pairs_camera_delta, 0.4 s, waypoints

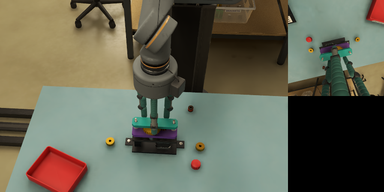R 29 60 936, 2 65 76, -90 34 -26, 53. Base. Camera 857, -2 -65 -76

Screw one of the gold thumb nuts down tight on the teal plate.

position x=+0 y=-19 z=-23 rotation rx=-0.4 ry=-9.2 rz=-10.7
